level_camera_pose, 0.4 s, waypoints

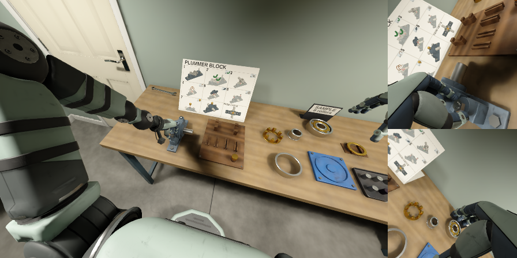R 442 253 220, 0 100 0, 25 0 97, 81, tips 13 -10 103, 18 89 104, 3 90 105, -11 90 102. L -104 511 364, 0 100 -2, -66 -1 -75, 12, tips 12 -22 104, 13 -56 106, 5 -37 58, -8 -34 51. Base. Head 14 52. Camera 597, 0 79 62, 100 0 0
R610563305500600500525500597081t500500500i500500500m500500500r500500500 L474628341500600498434499425012t500500500i500500500m500500500r500500500 B500500500 E500500

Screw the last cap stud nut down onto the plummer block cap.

R611563305 L474628341500600499503499400013t500501500i500499500m500500503r500500502 B499499500
